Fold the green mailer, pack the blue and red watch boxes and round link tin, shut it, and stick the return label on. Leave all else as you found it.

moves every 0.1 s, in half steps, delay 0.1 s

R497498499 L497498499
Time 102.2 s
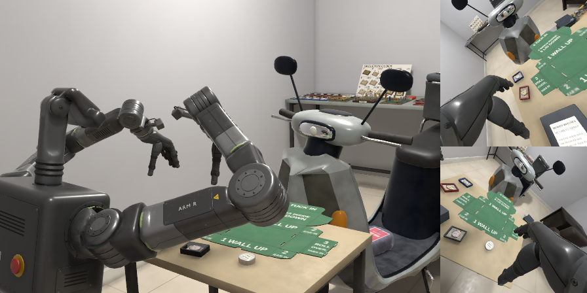C512 R503585555500600500564500577096t515488623i521606624m504606625r487607622l472604602e515571471 L450601640500600500436500423096t515512623i521394624m504394625r487393622l472396602e363582641

B503498500
B510492502
B519484503
B529477505
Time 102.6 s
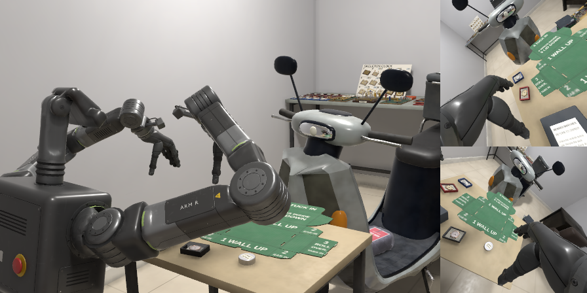C512 R508584557500600500563500577096t515488623i521606624m504606625r487607622l472604602e520571473 L455601642500600500437500423096t515512623i521394624m504394625r487393622l472396602e368582642

B537471506
B543465507
B547461508
B550460508
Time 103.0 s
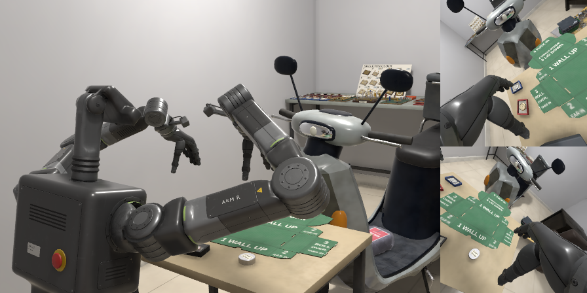C512 R529585564500600500562500579096t515488623i521606624m504606625r487607622l472604602e543571480 L474601648500600500438500421096t515512623i521394624m504394625r487393622l472396602e388582646

B551460508
B549461508
B546463508
B541467507
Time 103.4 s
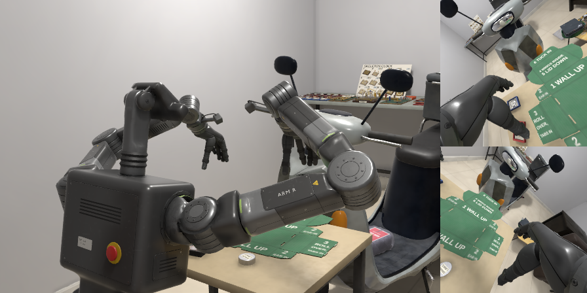C512 R554585573500600500560500580096t515488623i521606624m504606625r487607622l472604602e570571489 L498601655500600500440500420096t515512623i521394624m504394625r487393622l472396602e411582652

B534472506
B526479504
B517486503
B508494501
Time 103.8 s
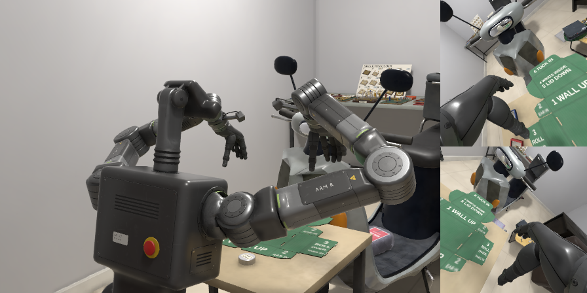C512 R569585578499600500559500581096t515488623i521606624m504606625r487607622l472604602e586570495 L511601660500600500441500419096t515512623i521394624m504394625r487393622l472396602e423582655

hold
hold
hold
hold
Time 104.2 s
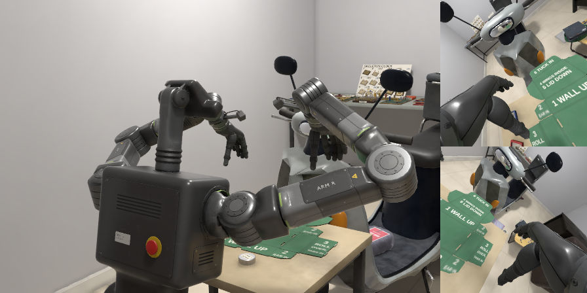C512 R568584578500600500559500581096t515488623i521606624m504606625r487607622l472604602e586571495 L511601660500600500441500419096t515512623i521394624m504394625r487393622l472396602e424582655

hold
hold
hold
hold
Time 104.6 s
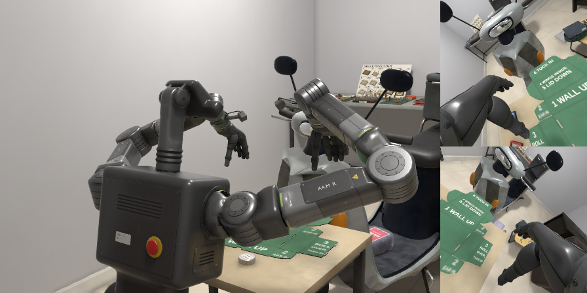C512 R569585579500600500559500581096t515488623i521606624m504606625r487607622l472604602e586571495 L511601660500600500441500419096t515512623i521394624m504394625r487393622l472396602e424582655

R497494499 L497494499
R497484497e504500509 L497482497e508502498
R496468495502500499500e503492512 L497468497502500499500e510498493
R496456495e501478511 L497454497e508484488
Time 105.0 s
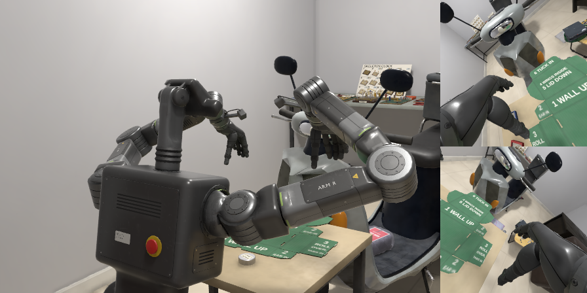C512 R568581578500600500559500581096t515488623i521606624m504606625r487607622l472604602e587570496 L511597660500600500441500419096t515512623i521394624m504394625r487393622l472396602e425582655

R494448496e498466510 L496446495e509472485
R495442498e495462513 L497442497e510470484
R498444501e494462511 L498446501e510468484
R501452502e494462505 L500454500e507468486
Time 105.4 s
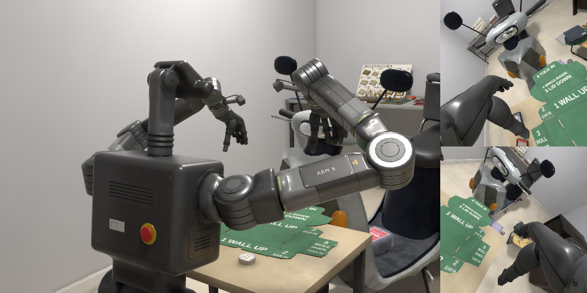C512 R568569578500600501559499581096t515488623i521606624m504606625r487607622l472604602e586562498 L511585659500600501441501419096t515512623i521394624m504394625r487393622l472396602e427575651

R498458501e495466503 L498460501e503470488
R497460499e495466503 L497460499e503470488
R497460499e496466500 L497460499e503470488
R498458501e494464501 L497460499e503470488
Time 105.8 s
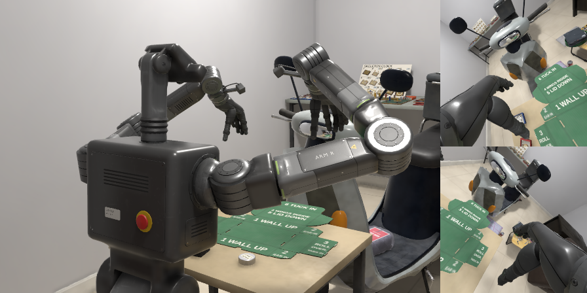C512 R568561578500600501559500581096t515488623i521606624m504606625r487607622l472604602e584555498 L511577660500600500441500419096t515512623i521394624m504394625r487393622l472396602e428568648

R498460501e495466503 L498462501e503470488
R498458501e495464503 L500458500e506468489
R498464501e496468502 L500462500e506474489
R498462501e495468504 L498464501e508476488
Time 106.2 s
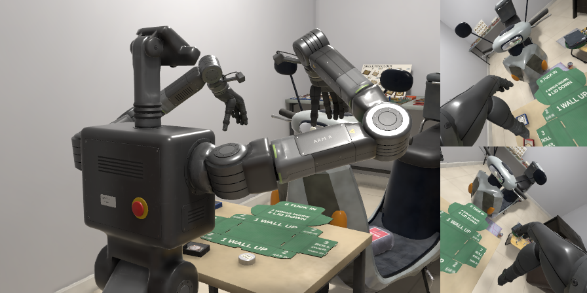C512 R568553578500600501559500581096t515488623i521606624m504606625r487607622l472604602e583547499 L511569660500600500441500419096t515512623i521394624m504394625r487393622l472396602e429562646

R498462501e495466504 L498462501e508476488
R498470501498500501500e496472502 L498472501e506480489
R498484501e500486504 L498486501498500501500e507498492
Re501500506 Le509508496
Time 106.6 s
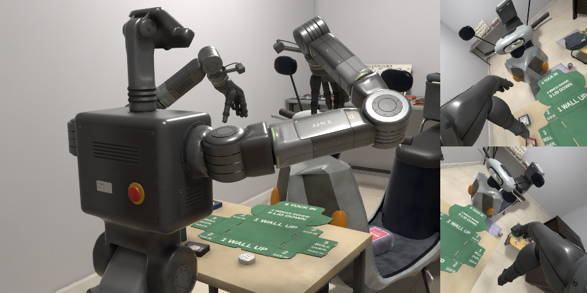C512 R568547579499600500559500581096t515488623i521606624m504606625r487607622l472604602e583542499 L511563660500600500441500419096t515512623i521394624m504394625r487393622l472396602e431558644

R498500501
hold
hold
hold
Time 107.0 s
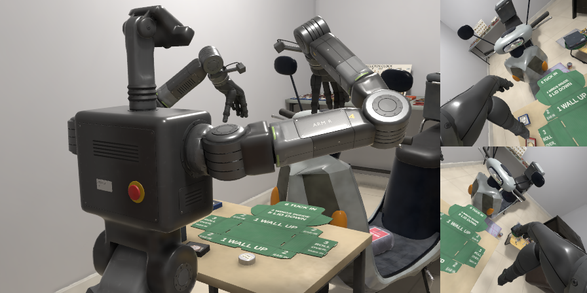C512 R569547579499600500559501581096t515488623i521606624m504606625r487607622l472604602e583542500 L511563660499600500441499419096t515512623i521394624m504394625r487393622l472396602e431559644

hold
Li498500500m500512501r500507501l500501501
Li496500500m500543488r500533498l502518507
Li495500500m501559464r502562474l505549500
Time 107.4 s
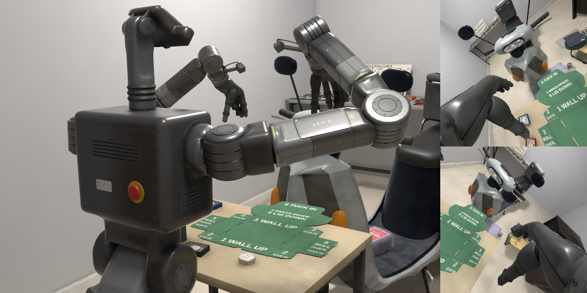C512 R569547579499600500559501581096t515488623i521606624m504606625r487607622l472604602e583542500 L511563660499600500441499419094t515512623i519394624m504410625r487404623l472400604e431559644

L497498499m502545454r502555453l507563474
Li498500500m502520465r503532452l505544454
Ll503517458
Lm501502493r500501491l500501480
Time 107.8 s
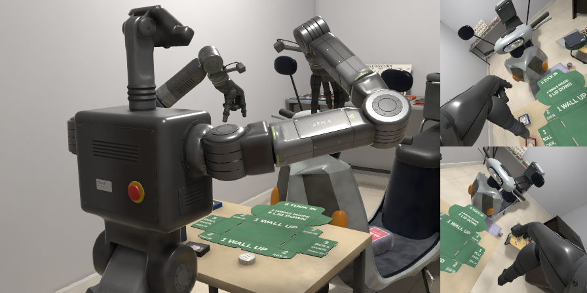C512 R569547579499600500559501581096t515488623i521606624m504606625r487607622l472604602e583542500 L511563660500600500441499419071t515512623i516395624m506456579r490461572l478462567e431559644

Lm500501495r501500497l501500496
Rm500499500 Lr501500498l501500498
Ri498500500m500488501r500494501l500499500 Lr500500498
Ri496500500m500457488r500467498l502482507 Lr500500498l500499498
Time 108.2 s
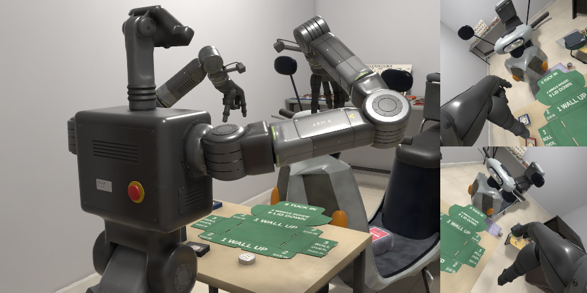C512 R569547579499600500559501581096t515488623i521606624m504603626r487606622l472604602e583542500 L511563660499600500441499419071t515512623i516395624m506457574r490461569l479462561e431559644

Ri495500500m502442464r502438474l505451500 Lr500500498
Rm502455454r502444453l507437475
Ri498500500m502480465r503468451l505456455
Rl503483458 Lr500499499
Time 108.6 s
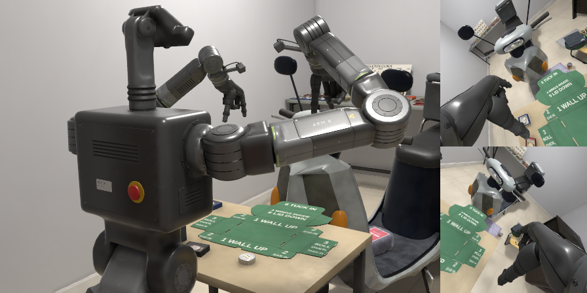C512 R569547579499600500559501581072t515488623i516604624m506545582r490540579l478539582e583542500 L511563660499600500441499419071t515512623i516395624m506457574r490461567l479461560e431559644

Rm500498493r500499490l500499479
Rm500499495l501500496
Rr501500498l501500498
R494500501501500502500
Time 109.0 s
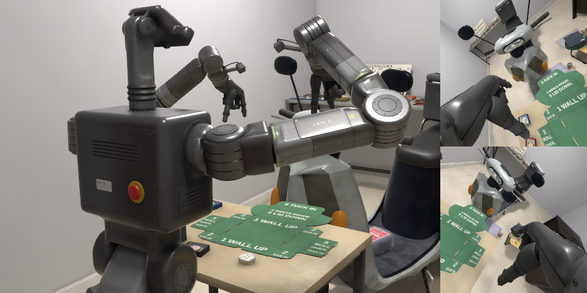C512 R569547579499600500559501581072t515488623i516605624m506543574r490539569l479538562e583542500 L511563660500600500441499419071t515512623i516395624m506457574r490460566l479461560e431559644

R489504505501498506500r500500498
R480508509503496512500
R472510515505496520500r500501499l500501499
R464514519505494526500e501510502
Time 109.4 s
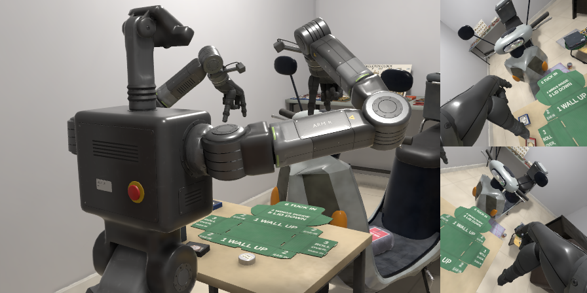C512 R565549581491600502557504582072t515488623i516605624m506543574r490539567l479539560e583544501 L511563660500600500441499419071t515512623i516395624m506457574r490460566l479461560e431559644

R457516522504494533500r500501499e502510499
R448516522505496540500e503514501
R440512523506496546500e502516504
R435510526507496554500e502520504
